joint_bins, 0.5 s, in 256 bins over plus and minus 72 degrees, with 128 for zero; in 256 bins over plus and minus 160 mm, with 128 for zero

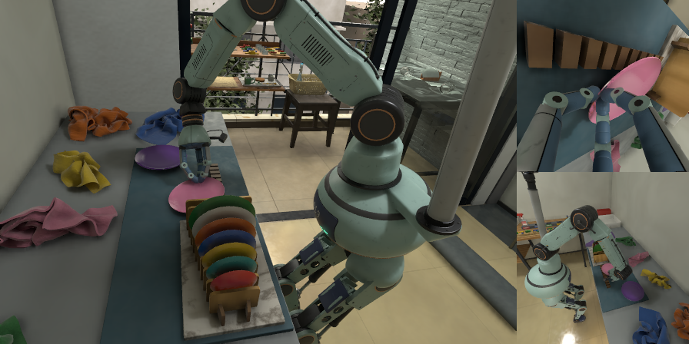R joints 33 39 101 37 64 -136, 385 -133 40, -5 59 -80, 27 78 56, 1, tips 0 -12 146, 4 3 146, -6 3 146. Torso joints 243. Base. Camera 440 627 548, -24 -81 -53, -97 23 9

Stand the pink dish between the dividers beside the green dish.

128 120 130 127 133 140 20 128 128 128 128 128 128 128 128 128 128 128 128 128
